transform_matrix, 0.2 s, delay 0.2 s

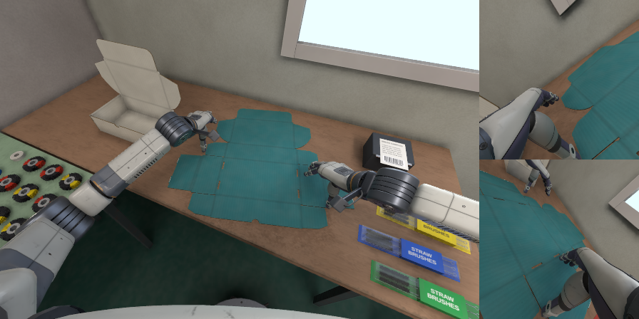R 462 -217 35, 11 5 -99, 90 42 12, 96, tips 15 -7 124, 21 106 124, 4 106 125, -13 107 122, -28 104 102. L 670 146 45, 29 -7 -96, -93 22 -30, 96, tips 19 16 122, 21 -106 124, 4 -106 125, -13 -107 122, -28 -104 102. Base. Head 3 50. Camera 127 4 564, 64 3 -77, 5 -100 0
right matrix: -0.421 0.900 0.113 0.462 0.907 0.418 0.054 -0.217 0.002 0.125 -0.992 0.035; gripper: 0.096; thumb: 0.015 -0.007 0.124; index: 0.021 0.106 0.124; middle: 0.004 0.106 0.125; ring: -0.013 0.107 0.122; little: -0.028 0.104 0.102
left matrix: -0.231 -0.930 0.287 0.670 -0.973 0.220 -0.069 0.146 0.001 -0.296 -0.955 0.045; gripper: 0.096; thumb: 0.019 0.016 0.122; index: 0.021 -0.106 0.124; middle: 0.004 -0.106 0.125; ring: -0.013 -0.107 0.122; little: -0.028 -0.104 0.102
base: 0.000 0.000 0.000
head: 0.051 0.880

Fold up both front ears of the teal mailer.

right matrix: -0.422 0.900 0.113 0.461 0.907 0.418 0.055 -0.217 0.002 0.126 -0.992 0.054; thumb: 0.015 -0.011 0.123
left matrix: -0.230 -0.930 0.288 0.671 -0.973 0.219 -0.069 0.147 0.001 -0.296 -0.955 0.065; thumb: 0.016 0.012 0.123
head: 0.054 0.879
